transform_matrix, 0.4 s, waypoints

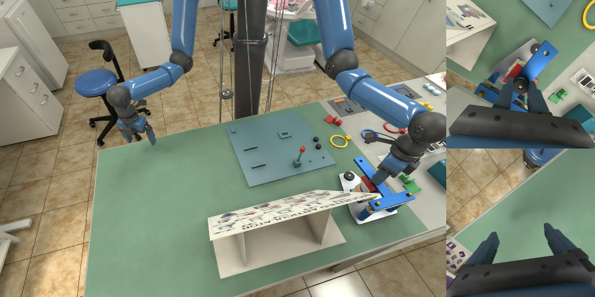R 492 -397 87, 0 0 -100, 0 100 0, 94. L 592 465 143, 0 0 -100, -77 64 0, 31. Base. Camera 1016 54 761, -61 -13 -79, -15 99 -4
right matrix: -1.000 0.000 0.000 0.492 0.000 1.000 0.000 -0.397 0.000 0.000 -1.000 0.087; gripper: 0.094
left matrix: -0.641 -0.767 0.004 0.592 -0.767 0.641 0.001 0.465 -0.004 -0.003 -1.000 0.143; gripper: 0.031
base: 0.000 0.000 0.000

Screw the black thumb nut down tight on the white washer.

right matrix: -1.000 0.000 0.000 0.492 0.000 1.000 0.000 -0.397 0.000 0.000 -1.000 0.086
left matrix: -1.000 -0.002 0.004 0.592 -0.002 1.000 -0.002 0.465 -0.004 -0.002 -1.000 0.140; gripper: 0.027
